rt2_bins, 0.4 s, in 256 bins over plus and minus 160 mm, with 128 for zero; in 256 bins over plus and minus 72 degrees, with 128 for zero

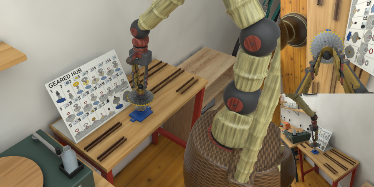R 480 -131 191, 0 0 -100, 99 -14 0, 33. Base. Camera 55 821 919, 33 -73 -60, -91 -41 -1

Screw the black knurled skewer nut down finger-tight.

0 127 128 128 128 128 210 192 128 128 128
